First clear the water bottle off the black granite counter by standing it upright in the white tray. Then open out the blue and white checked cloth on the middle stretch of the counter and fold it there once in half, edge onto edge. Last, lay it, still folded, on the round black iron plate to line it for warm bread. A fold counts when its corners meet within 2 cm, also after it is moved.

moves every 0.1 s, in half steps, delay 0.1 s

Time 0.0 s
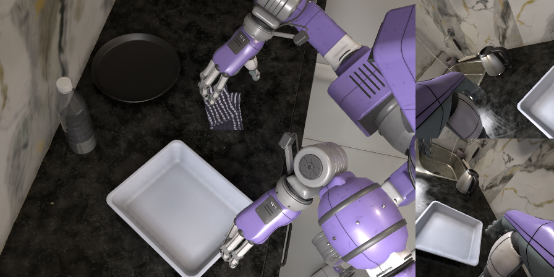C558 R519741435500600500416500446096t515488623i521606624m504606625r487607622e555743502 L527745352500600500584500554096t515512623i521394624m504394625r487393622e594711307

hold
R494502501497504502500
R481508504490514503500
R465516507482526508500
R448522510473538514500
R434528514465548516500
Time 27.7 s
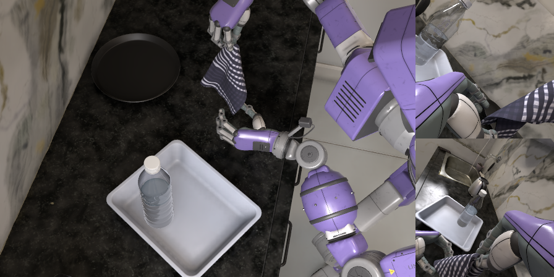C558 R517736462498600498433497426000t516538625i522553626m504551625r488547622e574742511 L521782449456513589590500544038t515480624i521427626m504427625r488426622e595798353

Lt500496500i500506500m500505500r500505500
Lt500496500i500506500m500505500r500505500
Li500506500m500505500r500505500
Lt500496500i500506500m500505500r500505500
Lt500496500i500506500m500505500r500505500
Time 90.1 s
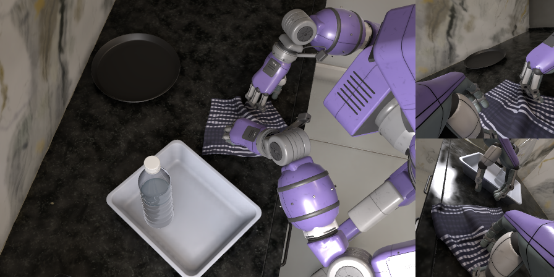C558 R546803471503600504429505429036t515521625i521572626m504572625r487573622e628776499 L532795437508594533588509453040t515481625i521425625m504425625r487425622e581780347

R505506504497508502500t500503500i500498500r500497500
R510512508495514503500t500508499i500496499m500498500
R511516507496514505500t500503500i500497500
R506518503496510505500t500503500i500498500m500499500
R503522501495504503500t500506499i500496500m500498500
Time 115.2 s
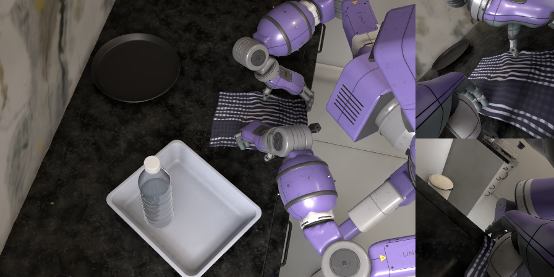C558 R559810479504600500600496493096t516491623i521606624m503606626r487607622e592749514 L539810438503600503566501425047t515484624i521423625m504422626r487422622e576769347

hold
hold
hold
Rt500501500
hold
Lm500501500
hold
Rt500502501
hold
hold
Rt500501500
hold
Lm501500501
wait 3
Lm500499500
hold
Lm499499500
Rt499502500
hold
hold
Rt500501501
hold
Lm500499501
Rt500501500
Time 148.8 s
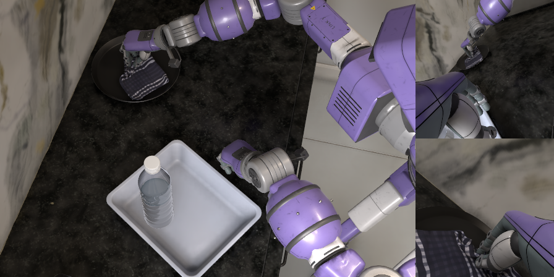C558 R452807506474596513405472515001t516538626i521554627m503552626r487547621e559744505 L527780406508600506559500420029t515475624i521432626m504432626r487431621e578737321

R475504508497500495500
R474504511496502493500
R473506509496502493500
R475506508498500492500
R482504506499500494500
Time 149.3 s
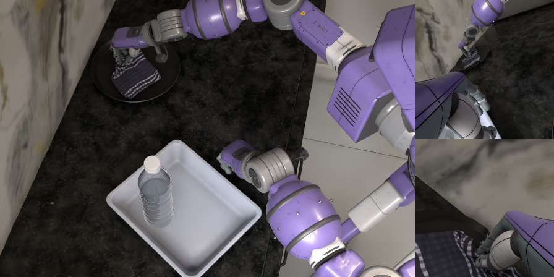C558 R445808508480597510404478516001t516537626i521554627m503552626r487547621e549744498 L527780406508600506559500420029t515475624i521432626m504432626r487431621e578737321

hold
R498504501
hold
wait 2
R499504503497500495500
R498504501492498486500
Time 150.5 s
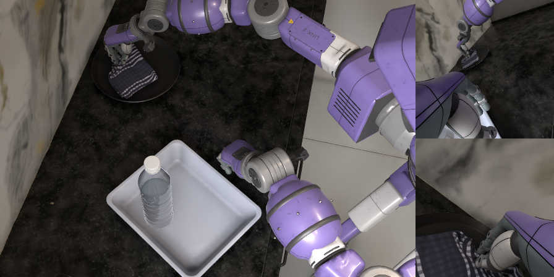C558 R443808508494600501402494517000t516537626i521554627m503552626r487547621e541744491 L527780406508600506559500420029t515475624i521432626m504432626r487431621e578737321

hold
R502506499499500498500
Rt500514495i499492497m501498498r500503501
R503506501500500496500t499500498i500505500m500510500r499512501
R504506500t499485499i500518500m500519501r499523502
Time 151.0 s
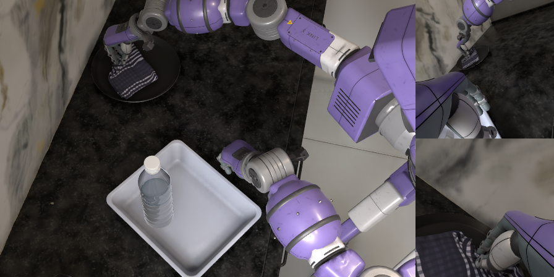C558 R444808508495600500402495517002t516537625i521555626m504554625r487551622e540744490 L527780406508600506559500420029t515475624i521432626m504432626r487431621e578737321

R504506500t499480499i500519500m500521500r500522500
R505504501501500497500t500481500i500520498m501518499r501513499
Rt500488499i499514497m501513498r501509499
R503502501499500498500t500493499i499510497m501508499
R503502501499500498500t500495499i500505499m500502500
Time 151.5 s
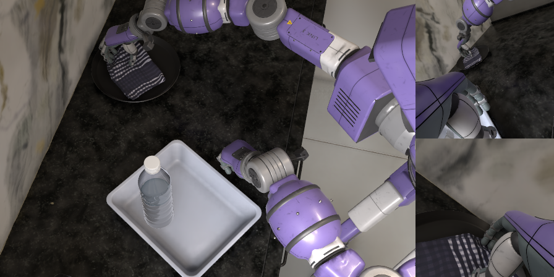C558 R444809508497600500401497517047t515517624i521579624m504579624r487574622e540744490 L527780406508600506559500420029t515475624i521432626m504432626r487431621e578737321

R504500502t500503500i500501501m500501501r500501500
R504502502t500511500i500496502m500499501
R504502500t501516499i500492501m500497500
R504502500t501515498i500492500m500496500
R503502501499500498500i500494500r500499500
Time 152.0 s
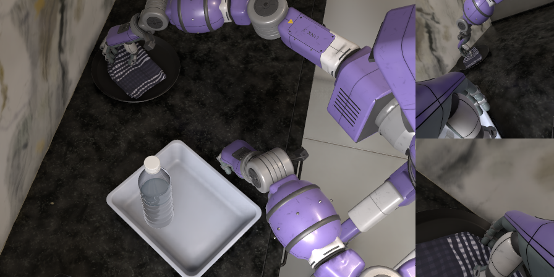C558 R446809508498600500401498517036t516527623i521577625m504579625r488576622e541744491 L527780406508600506559500420029t515475624i521432626m504432626r487431621e578737321

R500502500t500504500m500497500r500497500
Rt499499501r500496500
Rt499497501
Rt499497501m500499500r500497500
hold
Rt500498501i500501500
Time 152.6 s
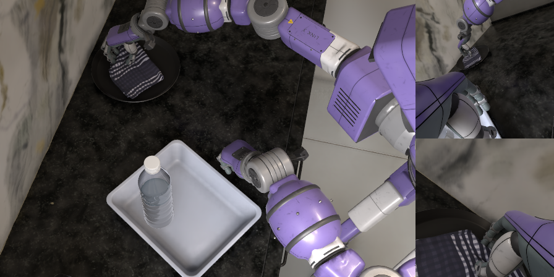C558 R446809509498600500401498517029t515530623i521573625m505575625r488571622e541744491 L527780406508600506559500420029t515475624i521432626m504432626r487431621e578737321

Rt500498500
hold
R500502500502500499500t500498500
R500504500503500501500t500498501
hold
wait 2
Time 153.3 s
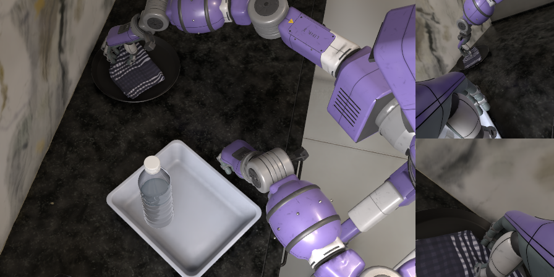C558 R446809509498600501402498517031t515528624i521573625m505575625r488570622e541743491 L527780406508600506559500420029t515475624i521432626m504432626r487431621e578737321

R502502499t500497501i500502501m499501501
Rt500491501i500506501m499505501r500506500
R504504500t500484500i500510500m500509500r500513500
R504504500t500482500i500511500m500510500r500513500
R505504501t500484500i501509500m500508500r500510499
R505504501t500488499i501506500m500505500
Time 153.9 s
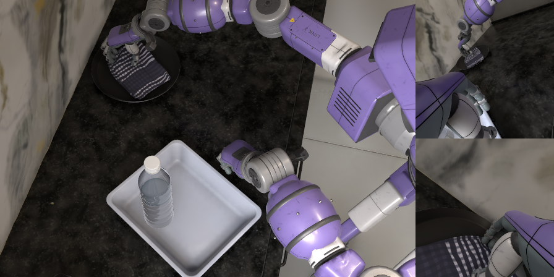C558 R446809508498600501401498517052t515515625i521582625m504583625r487581622e542743492 L527780406508600506559500420029t515475624i521432626m504432626r487431621e578737321

R506504499t500491499m500504500
R506504499499500498500t500492499i500503499r500501500
hold
Rm500501501
Rt500503501i500498501m500500501r500496500
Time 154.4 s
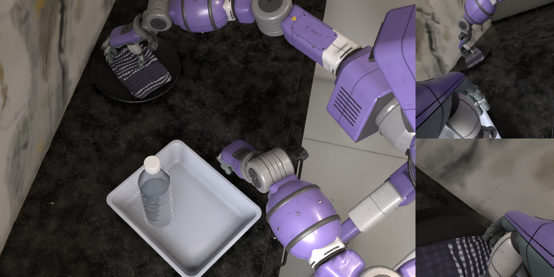C558 R448809508498600501401498517068t515505624i521587625m504588625r487586621e544743493 L527780406508600506559500420029t515475624i521432626m504432626r487431621e578737321

Rt501511501i500494501m500498500
Rt501516500i500492500m500496499r500496500
Rt501514500i500493500
Rt500510499i500494500m500495500r500496500
Ri500495500m500495501r500494500
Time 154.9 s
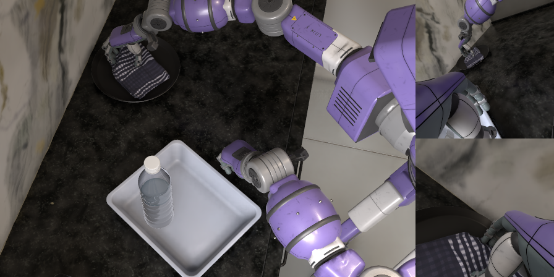C558 R448809508498600500401498517051t516517624i521581625m504585624r487582621e544743494 L527780406508600506559500420029t515475624i521432626m504432626r487431621e578737321

Rt500501500i500496500m500495501r500493500
Ri500497500m500496500r500494500
Ri500497500m500497500r500495500
Rm500497500
Rr500497500
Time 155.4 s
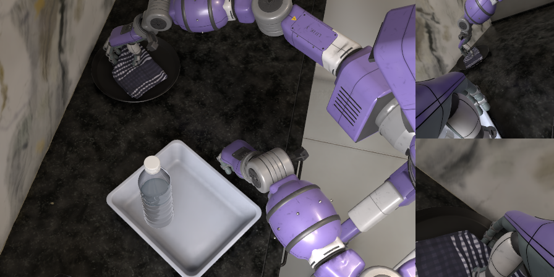C558 R448809508498600500401498517041t515521624i521576625m504578625r488573621e544743494 L527780406508600506559500420029t515475624i521432626m504432626r487431621e578737321

hold
Ri500499500m500499500r500498500
hold
R500490500
R501466502i500499500
R510446506501500502500m500499500
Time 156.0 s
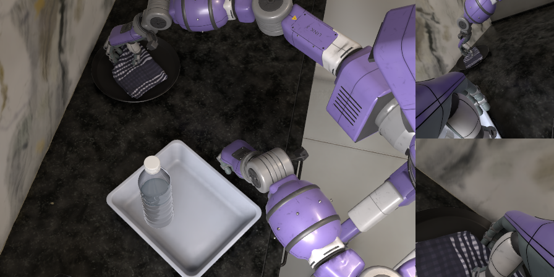C558 R448805508499600501401498517039t516521624i521574625m504576625r488570621e544742494 L527780406508600506559500420029t515475624i521432626m504432626r487431621e578737321

R530438515501496506500t499494500i500505500m500503500r500510500
R544442523502494511500t499488500i500511500m500509500r500511501
R546458526500496512500t500488500i500511500m500510500r500515500
R532474518501498509500
R514488508
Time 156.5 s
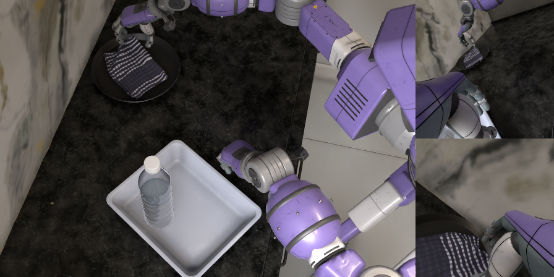C558 R457792513490599502401490514061t515509624i521585625m504585625r487585622e560745505 L527780406508600506559500420029t515475624i521432626m504432626r487431621e578737321

R504498502t500499500
hold
hold
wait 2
R499502498
hold
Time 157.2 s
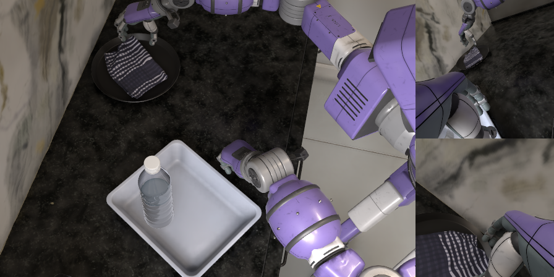C558 R457792514490599502401490514063t515508624i521585625m504585625r487586621e560745505 L527780406508600506559500420029t515475624i521432626m504432626r487431621e578737321

R499500498
hold
hold
R515492491499500498500
R534482480
R554470473499504498500
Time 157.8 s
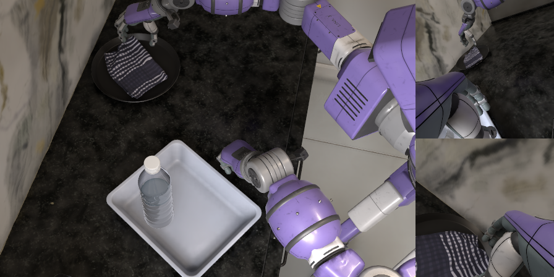C558 R458792513491600502401490514063t515508624i521585625m504585625r487586621e561745506 L527780406508600506559500420029t515475624i521432626m504432626r487431621e578737321

R567462465499506498500
R572458460498506497500
R573458459498504497500
R575458458500504496500
R575458458500506496500
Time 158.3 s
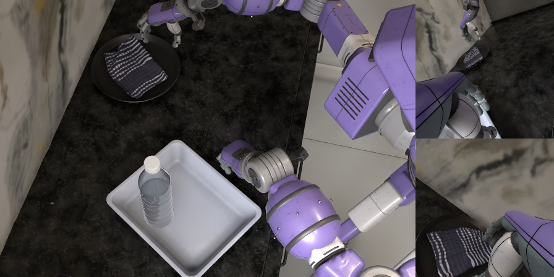C558 R478780502492600501402492518063t515508624i521585625m504585625r487587621e579750512 L527780406508600506559500420029t515475624i521432626m504432626r487431621e578737321

R572460460498506497500
R563466465497504495500
R549474473
R529484483
R514492492
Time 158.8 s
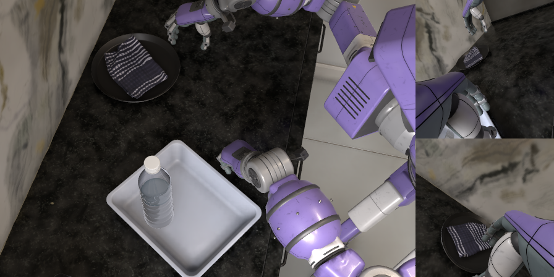C558 R494771493494600501403494522063t515508624i521585625m504585625r487587621e586752513 L527780406508600506559500420029t515475624i521432626m504432626r487431621e578737321

hold
hold
hold
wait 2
R501500502
hold
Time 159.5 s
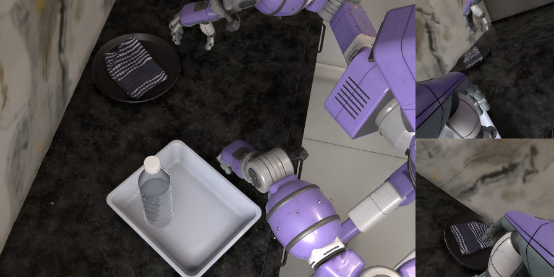C558 R496770492495600501403495522063t515508624i521585625m504585625r487587621e587752513 L527780406508600506559500420029t515475624i521432626m504432626r487431621e578737321

R500500500500502500500
hold
hold
hold
hold
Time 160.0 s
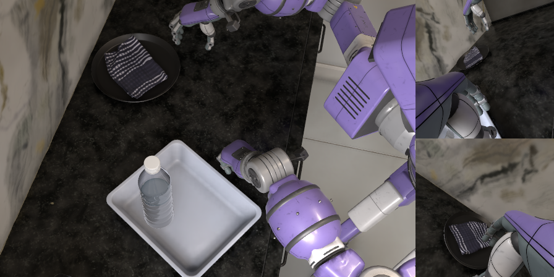C558 R496770492495600501403495523063t515508624i521585625m504585625r487587621e587752513 L527780406508600506559500420029t515475624i521432626m504432626r487431621e578737321

hold
hold
hold
hold
hold
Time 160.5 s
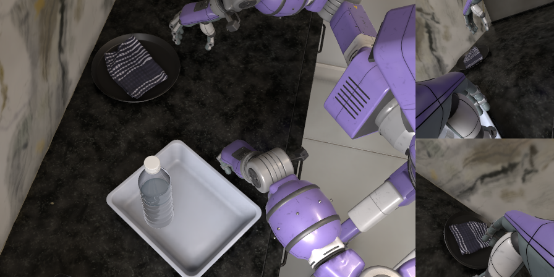C558 R496770492495600501403495523063t515508624i521585625m504585625r487587621e586752513 L527780406508600506559500420029t515475624i521432626m504432626r487431621e578737321

done
